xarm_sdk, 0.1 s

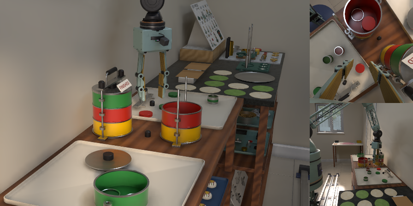R 753 219 112, -1 0 -100, 70 72 0, 67. Camera 265 1656 573, 30 -90 -31, -95 -32 2
arm.set_servo_cartesian([753.1, 219.0, 111.8, -179.9, -0.4, 135.7])
arm.set_gripper_position(325)

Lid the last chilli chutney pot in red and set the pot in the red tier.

arm.set_servo_cartesian([773.0, 198.3, 91.0, -179.9, 0.1, 126.6])
